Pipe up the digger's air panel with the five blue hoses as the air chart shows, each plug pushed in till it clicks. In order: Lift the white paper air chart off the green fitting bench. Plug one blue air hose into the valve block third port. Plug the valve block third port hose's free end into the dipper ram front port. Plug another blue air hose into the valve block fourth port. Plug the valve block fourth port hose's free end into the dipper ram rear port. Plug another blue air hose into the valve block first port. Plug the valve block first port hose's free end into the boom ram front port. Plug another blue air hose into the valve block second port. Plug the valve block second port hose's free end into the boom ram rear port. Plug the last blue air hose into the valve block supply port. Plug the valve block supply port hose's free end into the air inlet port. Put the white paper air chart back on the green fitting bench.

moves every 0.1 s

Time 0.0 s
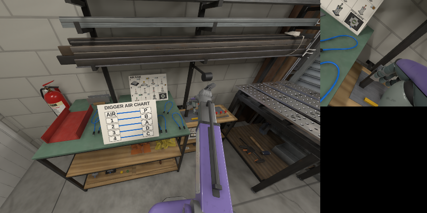C539 R566644427500600500492500600093t515490622i521603619m504605623r487605619l472601598e566598376 E496538

R500499499
E510505
E534516
E564530
E584539
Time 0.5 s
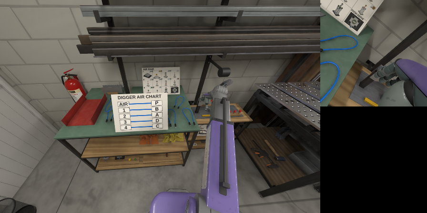C542 R590646415500600500504500600093t515490622i521603619m504605623r487605619l472601598e584601364 E505543

E583539
E561529
hold
hold
hold
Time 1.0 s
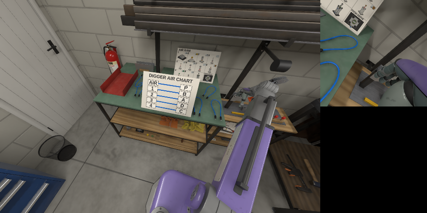C549 R648639387500600500534500594093t515490622i521603619m504605623r487605619l472601598e628594340 E520550

hold
hold
hold
R495497503i500499500m500499500
R487494507499499501500t500504500i500496501m500496500r500496500l500497502
R475489514498498502500t500508500i500494502m500493500r500493500l500495503
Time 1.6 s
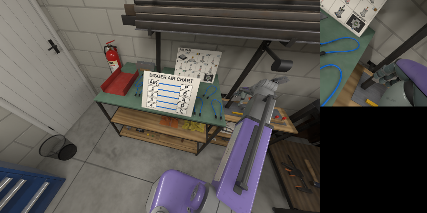C550 R645638388499600499533502594093t515492622i521601620m504603623r487603620l472600599e626593341 E520550

R464484520497497503500t500510500i500492503m500490500r500490500l500493504
R455480522496497503500t500510500i500493502m500489500r500490500l501492504
R449479523496497503500t500511500i500493502m500489500r500489500l501492503
R446477522496497503500t500511500i500492501m500489500r500489500l501491503
R446476520495497504500t500510500i500490501m500489500r500489500l500491503
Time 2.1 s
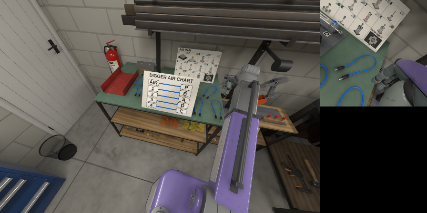C550 R619627400494599491528510595063t515509622i521588623m504585623r488586620l473587605e609582354 E520550

R446476517495497503500t500507500i500493500m500495500r500496500
R446477515496497503500t500505500i500494500m500496500r500496500l500499500
R444476514496498503500t500499500i500499500m500499500l500499500
R445478514495498502500t500505499i500494500m500495499
R444480516495498502500t500497500i500498500m500499500
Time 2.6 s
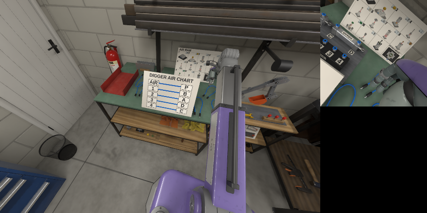C550 R589615409492598481523520595048t515516622i521579623m504578623r488580620l472582606e587570366 E520550

R444483518496499502500t500501500
R444484519496499501500t500506499i500496500m500499500
R444485518496499501500t500501500i500501500m500501500l500498501
R442485517496499501500i500501500
R442485514496499501500l500499500
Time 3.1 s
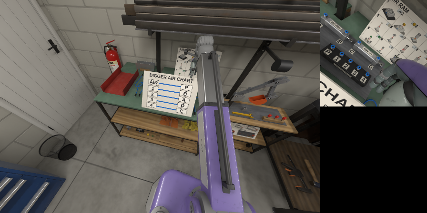C550 R557607419491596473522528594048t515516622i521579623m504579623r488580620l472580607e561561380 E520550

R443485512496500500500l500501500
R444485510496500500500
R447486507497500500500
R454487504498500500500
R466491502498500500500
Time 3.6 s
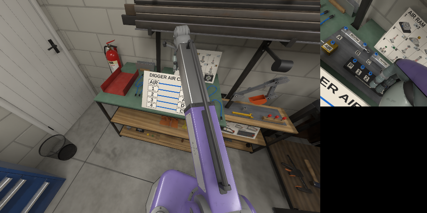C550 R529600423492594467522534592049t515516622i521579623m504580623r488580620l472581607e536553389 E520550

R480494500
R491497500
R498498499
hold
hold
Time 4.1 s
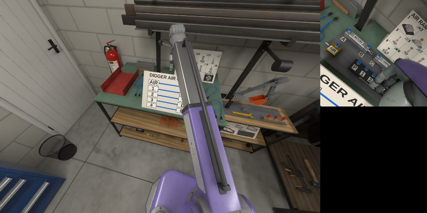C550 R525599423492594467522534591049t515516622i521579623m504580623r488580620l472581607e530552390 E520550

hold
hold
R501498498
hold
R501498498
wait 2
R502503501t500502500i500498500m500498500r500498500l500498500
R503509504t500505500i500495500m500495500r500495500l500495501
R503516505500501500500r500495500l500497501
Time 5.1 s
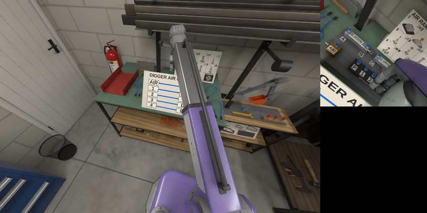C550 R526601424492594467522534591045t515517622i521577623m504578623r488578620l472579607e531554391 E520550

R502520504i500495500m500495500r500494500l500498500
R501521499t500503500m500496500l500496500
R500522494t500499500i499500500m499500500
R499521491t501509498i500495499m500498499
R498520491t500501500i500499500m500499500
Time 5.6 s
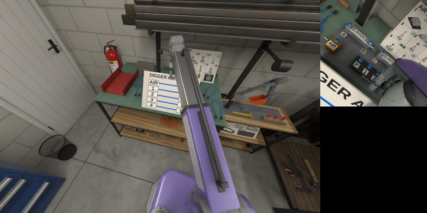C550 R526613423492594466523535591036t515522622i521572623m504573623r488572620l472574607e531564390 E520550

R499516493t500504499i500499500
R500510495t500510498i500495500m500497500
R500504497t500499500i500501500m500500501
Ri500502500m500501500
Rt500494501
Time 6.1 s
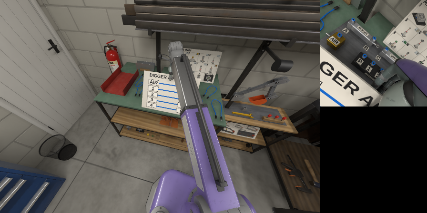C550 R525618422492594467523534591030t515526621i521571623m504571623r488572620l472574607e531569388 E520550

R501499499
Rt500501500m500498500r500497500l501494501
Rt500504500i500497500m500495500r500494500l501491501
Rr500494500
Rt500504500i500497500m500495500r500494500l500500499
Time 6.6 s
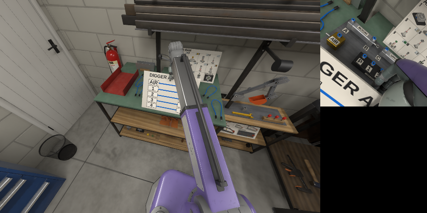C550 R525618422492594467523534591027t515526621i521569623m504568623r488567620l473566608e531569388 E520550

Rt500503500i500497500m500495500r500494500l500502500
Rt500503500i500497500m500495500r500494500l500499500
Rt500499500i500496500m500495500r500494500l500495500
Ri500496500m500495500r500494500l500501500
Ri500496500m500495500r500494500l500501500
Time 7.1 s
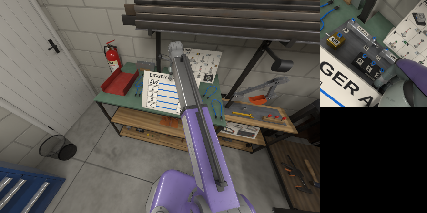C550 R525618422492594467523534591020t515527622i521564623m504560623r488558620l473565608e531569388 E520550

Rt500499500i500496499m500495500r500494500l500497500
Ri500496499m500495500l500492500
Rm500495500l500491499
Ri501500500m500496500l500492499
Ri500501500
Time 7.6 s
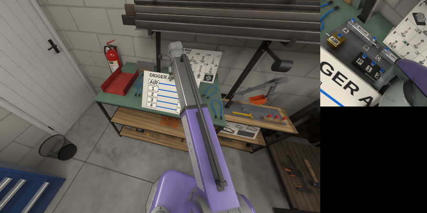C550 R525618422492594467523534591015t515526622i521560622m504552623r488552620l472556607e531569388 E520550

hold
Rl500499500
Rt500503500i500503501r500502500l500501500
Rt501512498i500501500m500497499
Rt500504500i500503501m500499500r500499500l500499500
Rt500501500i500499500
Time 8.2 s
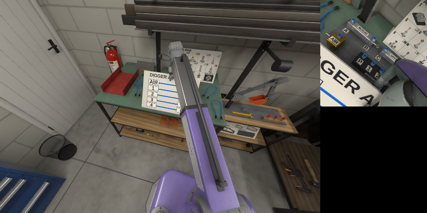C550 R525618421492594467523534591010t515531621i521562623m504550622r488553620l472555607e531569388 E520550

Ri500498500m500501501
Rt500501500i500496499m500501500
Ri500496499
Ri500498500
Ri500501500
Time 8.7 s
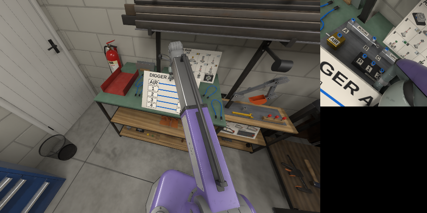C550 R525618422492594467523534591011t515528622i521559622m504551623r488551620l472553607e531569388 E520550

Ri500501500
Ri500498500
Ri500499500
hold
Ri500498500
Ri500496499
Ri500496499
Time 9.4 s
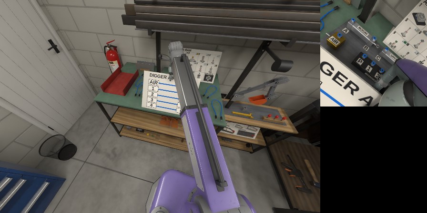C550 R525618422492594467523534591010t515529622i521556621m504551623r488551620l472553607e531569388 E520550

Ri500496499
Rt501512497m500498499r500499500l500499500
Rt502526491i500491497m501494497r500497500l500497499
Rt504537482i499485493m501491495
Rt505534481i499485493m501490495r501493497l501498499
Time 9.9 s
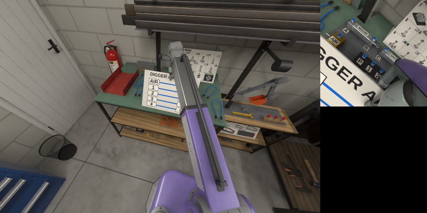C550 R525618422492594466523535591000t515538620i521550620m504550622r487550621l471552606e531569388 E520550

Rt505533482i498483492m501487494r502491496l502497499
hold
Rl501498500
Rt505534481r501493497
hold
R500498497
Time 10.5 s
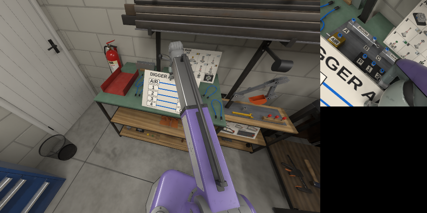C550 R525618422491594466522535591000t515537621i521550620m504549623r488549620l472551606e531569388 E520550

R499497494
R498494490
R498491486m502487492l501498499
R497487482
R495483478
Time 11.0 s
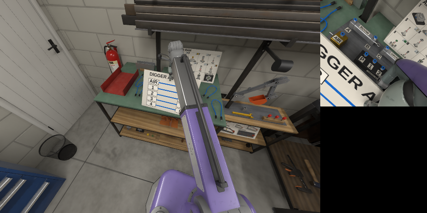C550 R524615416491594467522534591000t516538621i521550620m503549622r488548620l473549606e530567383 E520550

R491479474
R486478472500498500500
R478480471500495500500
R469483471499493500500r500499499
R459486471499490500500
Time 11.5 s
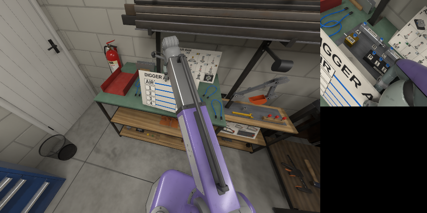C550 R513605401494594467517534593000t517537621i521550620m504547622r488545618l473549605e521559369 E520550

R452490471499487500500
R445494470499484500500
R441497469499482500500t503534480m502489494r500501500
R441499467499482501500
R442499464499482501500
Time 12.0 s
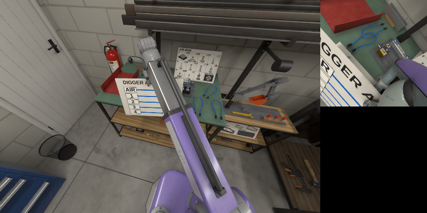C550 R484603385505594466489535593000t516538621i521550620m503548622r488546618l473549605e499557356 E520550

R444499460499482501500m502488493r500498499
R446499458500481501500
R447498455500481501500
R449498453499481500500
R451499450499481500500
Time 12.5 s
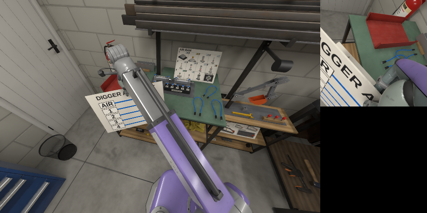C550 R455603362517594469458535584000t516538621i521550620m504548622r488545618l473549605e476557338 E520550

R453499448499481501500
R457498446499481501500
R459498444499481501500
R463499443500481501500
R464499441500481501500
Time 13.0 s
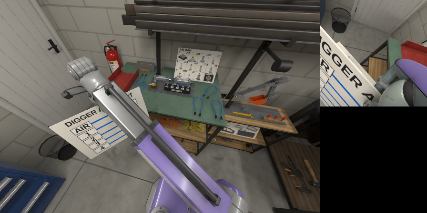C550 R432604333527594477431535564000t516538621i521550620m504548622r488545618l473549605e459558315 E520550

R467502444499482501500
R468506448499483501500t502534480
R469515458499485500500
R470524469499488500500
R470535481499492501500
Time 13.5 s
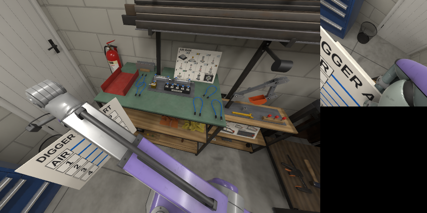C550 R415611308533593485416536541000t516538621i521550620m504548622r488546618l473549605e444564297 E520550

R471543492500495501500
R471552501500497501500
R472557506500498501500
R475561507
R478563507500499501500
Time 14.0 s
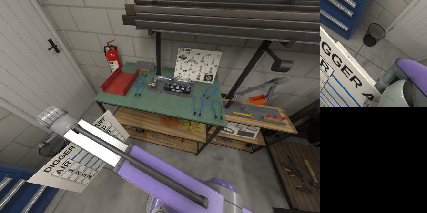C550 R399639307533593487413536535000t516538621i521550620m504548622r488546618l473549605e431588297 E520550

R481564506
R483564504500499501500t501534480i499484492m502487492
R485566502
R488566501
R491567500501499501500
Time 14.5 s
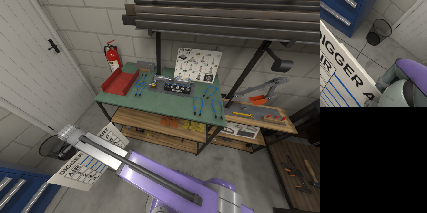C550 R390675309533593487413536533000t516538621i520551620m503548622r488545618l473549605e422618299 E520550

R494566499
R496564498500499501500
R498557498
R500547498
R501536498
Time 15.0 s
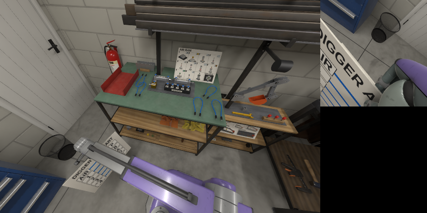C550 R387708307533594488412535532000t516538621i520551620m503548622r488545618l473549605e420646298 E520550

R502524499i500482491m502486491r501500500
R502514500501499500500
R501506500
hold
hold
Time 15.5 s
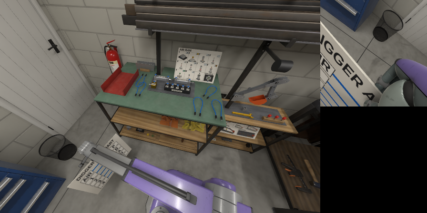C550 R388716307533594489412535531000t516538621i521551620m504548622r489546618l473549605e420653298 E520550

hold
hold
hold
R500498501
hold
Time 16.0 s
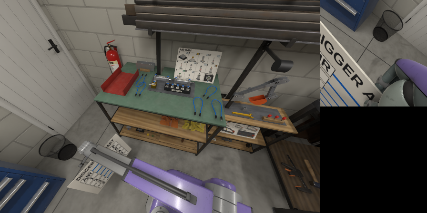C550 R387716307533594489412535531000t516538621i521551620m504548622r489546618l473549605e420653298 E520550

R501498501
Rt501533480i499483492r499500500
hold
hold
R500500500
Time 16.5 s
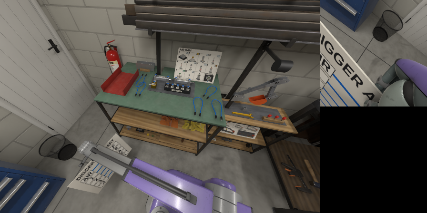C550 R388716307533594489412535531000t516538621i521551620m504548622r488546618l473549605e420653298 E520550

R500503500e499506501
R501507500e499509501
R501509500t500533481r501498499e500512501
R501512500e499514501
R500516500e498518501
